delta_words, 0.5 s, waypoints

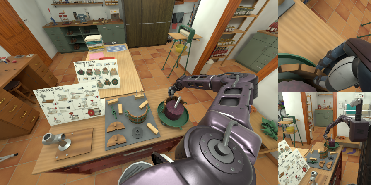R 255 575 482, 5 96 -27, -14 28 95, 5, tips 13 29 104, 21 46 106, 5 47 105, -8 36 47, -18 35 43. Base. Camera 1571, 0 74 67, 100 0 0

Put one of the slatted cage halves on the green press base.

R right 2 down 2 near 9 tipaway 0 close 5t503520492i497489496m500493497r500499501l500500501 B500500500
